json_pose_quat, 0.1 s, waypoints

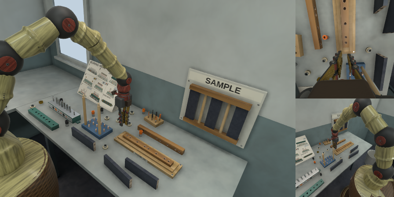R 597 -186 118, -1 -1 -100, -98 20 1, 18. Base. Camera -219 -688 812, 80 35 -48, 44 -89 9
{"arm": {"position": [0.597, -0.186, 0.118], "rotation": [0.008, 0.632, -0.775, 0.003], "gripper": 0.018}, "base": [0.000, 0.000, 0.000]}

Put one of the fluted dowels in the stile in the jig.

{"arm": {"position": [0.597, -0.119, 0.098], "rotation": [-0.002, 0.632, -0.775, 0.001]}}
